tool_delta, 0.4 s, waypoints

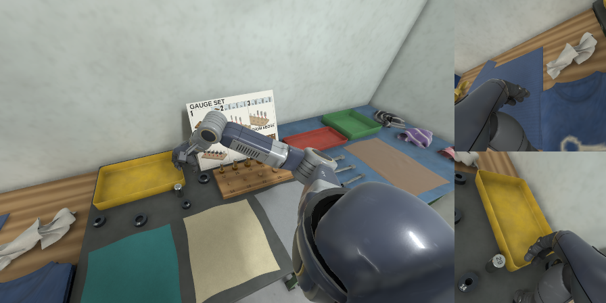R -145 467 432, 0 100 -1, -87 0 49, 44, tips 15 17 124, 23 76 125, 6 76 125, -10 40 66, -21 39 60. L -555 379 -52, 0 100 0, 72 0 -69, 96, tips 15 12 123, 21 -106 124, 4 -106 125, -13 -107 122, -28 -104 102. Base. Head -34 41. Camera 601, 0 66 75, 100 0 0

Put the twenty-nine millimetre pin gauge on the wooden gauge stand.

R536527516500500490499t500500500i500500500m500500500r500500500l500500499 L500500500 B500500500
